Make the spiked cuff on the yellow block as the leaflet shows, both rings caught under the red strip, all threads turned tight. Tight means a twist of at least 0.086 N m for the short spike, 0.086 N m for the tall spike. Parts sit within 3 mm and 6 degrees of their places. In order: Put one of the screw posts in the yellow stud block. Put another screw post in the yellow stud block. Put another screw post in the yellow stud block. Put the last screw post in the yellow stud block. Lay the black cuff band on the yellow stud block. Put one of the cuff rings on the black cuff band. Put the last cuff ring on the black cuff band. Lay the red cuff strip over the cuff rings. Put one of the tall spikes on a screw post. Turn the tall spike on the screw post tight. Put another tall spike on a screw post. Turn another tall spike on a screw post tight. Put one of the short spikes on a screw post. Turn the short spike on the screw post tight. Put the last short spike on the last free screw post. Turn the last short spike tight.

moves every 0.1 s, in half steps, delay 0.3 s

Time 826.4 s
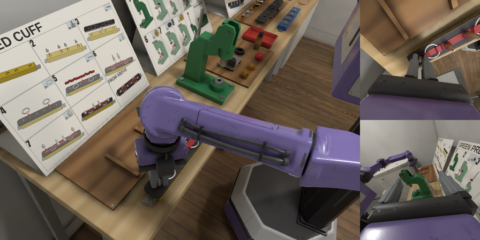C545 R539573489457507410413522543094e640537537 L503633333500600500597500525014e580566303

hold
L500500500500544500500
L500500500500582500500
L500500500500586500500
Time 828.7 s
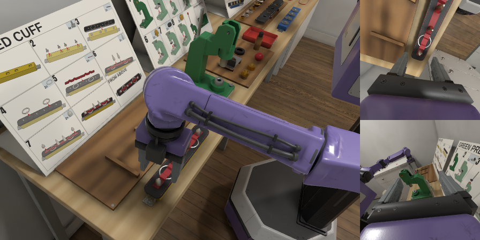C545 R539573489457507410413522543094e640537537 L503621333497600499594502465060e582569302

L522422504486498551500
L518438502487498539500
L510464501492498525500
L504484502
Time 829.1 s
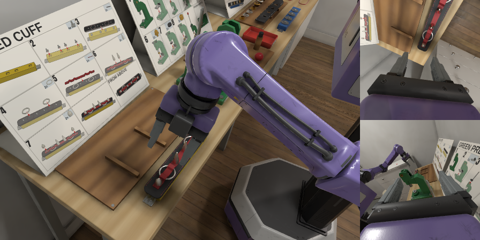C545 R539573489457507410412522543094e640537537 L506605335469595492589526463060e591582299

hold
hold
hold
hold
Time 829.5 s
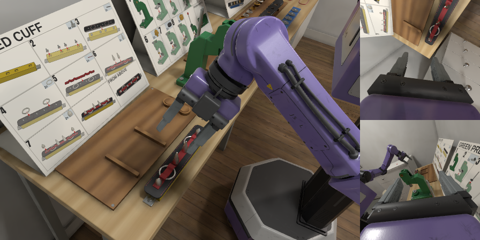C545 R539573489457507410413522543094e640537537 L509597335452587487584540463060e596587299

hold
hold
hold
hold
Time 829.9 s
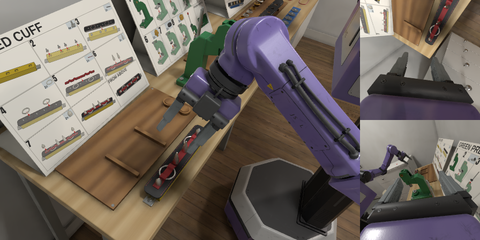C545 R539573489457507410413522543094e640537537 L509597335452587486584540463060e596587299

hold
hold
hold
hold
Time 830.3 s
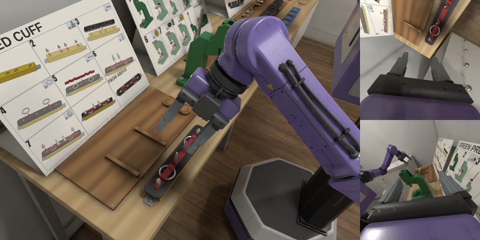C545 R539573489457507410413522543094e640537537 L509597335452587486584540463060e596587299

done
